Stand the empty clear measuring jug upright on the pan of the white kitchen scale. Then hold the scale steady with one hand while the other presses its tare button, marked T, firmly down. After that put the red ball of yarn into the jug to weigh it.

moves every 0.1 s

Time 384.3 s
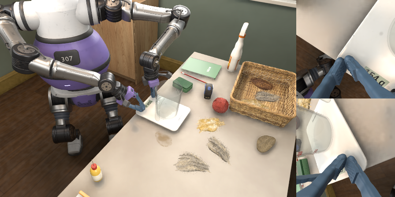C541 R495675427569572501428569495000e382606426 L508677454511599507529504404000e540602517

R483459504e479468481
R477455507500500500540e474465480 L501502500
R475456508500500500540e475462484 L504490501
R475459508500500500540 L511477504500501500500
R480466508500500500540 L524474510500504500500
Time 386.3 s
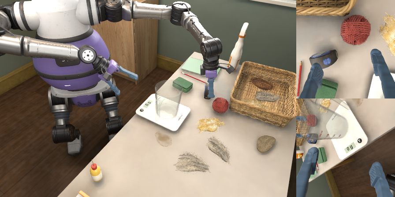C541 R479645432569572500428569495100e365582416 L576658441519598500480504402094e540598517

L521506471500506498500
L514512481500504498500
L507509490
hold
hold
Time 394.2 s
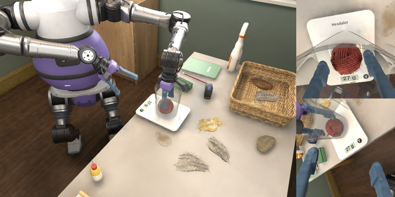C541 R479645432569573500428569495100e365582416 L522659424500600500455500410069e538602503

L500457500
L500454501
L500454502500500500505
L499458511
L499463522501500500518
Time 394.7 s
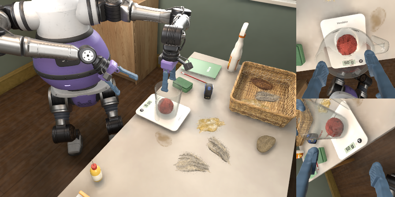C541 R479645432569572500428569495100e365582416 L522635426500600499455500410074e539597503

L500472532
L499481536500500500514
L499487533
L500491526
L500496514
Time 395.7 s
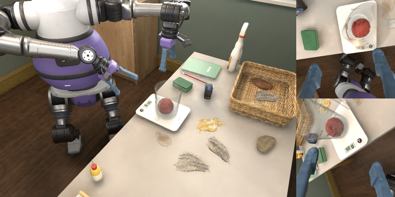C541 R479645432569573500428569495100e365582416 L522624444500600500456500410100e541593518

hold
hold
hold
hold
hold
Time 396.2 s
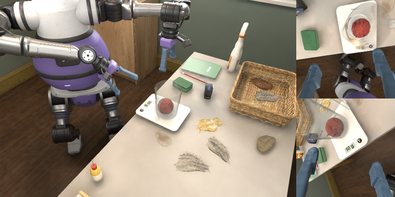C541 R479645432569572500428569495100e365582416 L522624444500600500456500410100e541593518

done
